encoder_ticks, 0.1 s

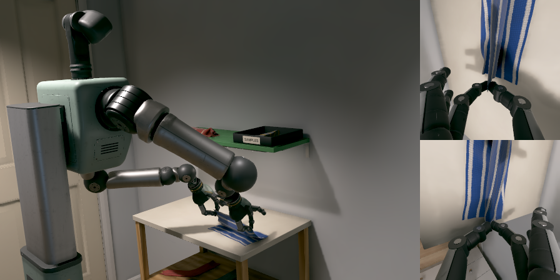R joints 42 45 -73 100 -34 -49 99, 579 -189 67, 54 6 -84, 83 10 55, 0, tips 0 -5 144, 23 84 143, 0 6 148, -23 77 145. L joints 19 11 -43 89 -2 -69 41, 605 34 70, 54 -6 -84, -84 9 -54, 0, tips 0 5 144, 23 -77 145, 0 -6 148, -23 -77 145. Torso joints 846. Base. Camera -576 -1282 701, 66 73 -18, 74 -67 -6
2525,2565,1219,3185,1663,1487,3178,0,0,-5,144,23,84,143,0,6,148,-23,77,145,2260,2176,1561,3064,2026,1263,2513,0,0,5,144,23,-77,145,0,-6,148,-23,-77,145,846,0,0,2048

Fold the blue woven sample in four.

2519,2555,1229,3177,1622,1487,3200,0,0,14,133,23,89,140,0,-29,125,-23,78,145,2245,2167,1579,3062,2009,1254,2509,0,0,-16,132,23,-78,145,0,29,125,-23,-77,145,846,0,0,2048
